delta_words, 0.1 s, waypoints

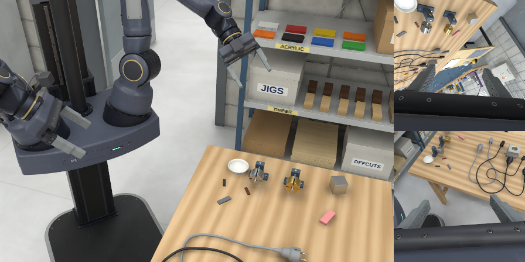R -267 596 776, 74 67 6, 11 -4 -99, 110. L 172 609 1097, 47 57 -68, 86 -47 19, 86. Camera 904, 0 60 80, 100 0 0

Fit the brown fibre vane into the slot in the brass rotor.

R right 1 down 1 L right 30 down 30 near 30 tipaway 6 cw 2 tipright 3 close 9
